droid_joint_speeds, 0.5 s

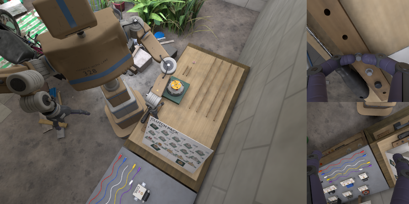R joints 143 27 -112 105 -84 46 72, 340 -229 1274, 0 0 -100, 0 100 0, 126, tips 0 -74 146, 0 74 147. L joints 75 16 -107 78 -66 -10 -27, 385 173 869, 0 0 -100, 100 1 0, 9, tips 0 14 130, 0 -12 131. Torso joints 629. Base. Camera 715 34 1961, -35 16 -92, 49 87 -4

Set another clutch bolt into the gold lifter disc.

[0.00, 0.00, 0.00, 0.00, 0.00, 0.00, 0.00, 0.00, 0.000, 0.000, 0.000, 0.000, 0.000, 0.000, 0.11, 0.11, 0.06, 0.24, -0.13, 0.02, 0.30, 1.00, 0.000, -0.003, -0.002, 0.000, 0.003, -0.002, 0.000, 0.000, 0.000, 0.000]
